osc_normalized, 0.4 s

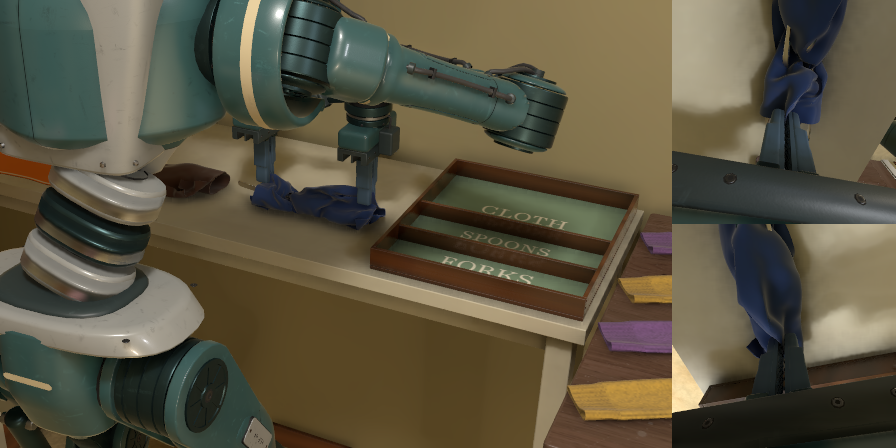R 408 -181 47, 0 0 -100, 100 -6 0, 4. L 419 -8 47, -1 0 -100, -100 10 1, 3. Base. Camera -886 -650 719, 82 33 -46, 38 -93 1

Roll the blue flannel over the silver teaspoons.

[0.012, -0.003, 0.021, 0.000, 0.000, 0.000, 0.58, 0.021, -0.008, 0.019, 0.000, 0.000, 0.000, 0.59, 0.000, 0.000, 0.000]
